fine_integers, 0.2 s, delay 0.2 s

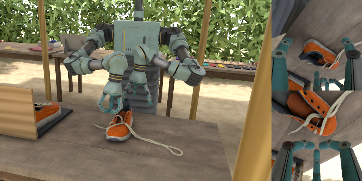R 537 -55 107, 19 -12 -97, 97 15 17, 14, tips 0 -15 132, 13 8 132, -13 7 133. L 375 46 128, 5 -7 -100, 32 95 -5, 142, tips 0 82 147, 70 -41 147, -71 -41 147. Base. Camera 1448 172 535, -94 -11 -32, -13 99 5
53711,-5480,10735,19157,22026,475,1425,0,-1503,13240,1316,761,13240,-1322,739,13270,37500,4569,12826,4936,30366,-981,14210,0,8245,14701,7046,-4072,14653,-7144,-4090,14658,0,0,0

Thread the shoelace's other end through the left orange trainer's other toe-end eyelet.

54014,-5996,12718,19165,22031,446,1426,0,-1493,13274,1279,764,13212,-1309,711,13265,37483,4582,12822,4935,30365,-975,14210,0,8256,14671,7069,-4096,14665,-7213,-4028,14663,-3,0,-1
